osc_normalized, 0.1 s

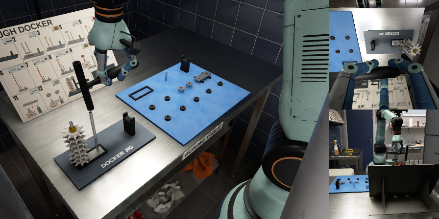R 420 94 253, 5 4 -100, 58 81 7, 29, tips 0 -22 146, 18 8 145, -22 13 147. Base. Camera -13 423 598, 47 -60 -65, -76 -64 4

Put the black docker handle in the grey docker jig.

[-0.008, 0.001, -0.017, 0.026, -0.020, -0.006, 0.81, 0.000, 0.000, 0.000, 0.000, 0.000, 0.000, 0.000, 0.000, 0.000, 0.000, 0.000, 0.000]
